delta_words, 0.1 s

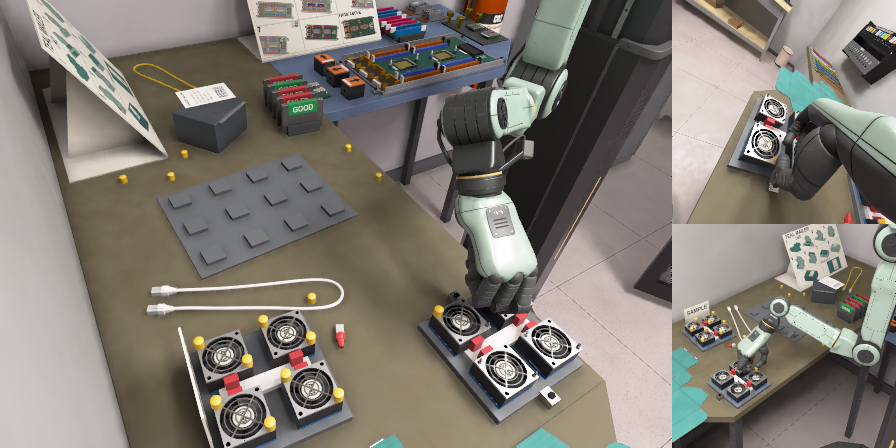R 255 538 428, 0 100 0, 31 0 -95, 7, tips 23 37 127, 24 76 131, 8 52 89, -14 48 80. Base. Camera 594, 4 69 73, 100 -5 0

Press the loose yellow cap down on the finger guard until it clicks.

R down 15 tipaway 0 open 1t500500502i500500500m500500500r500500500 B500500500
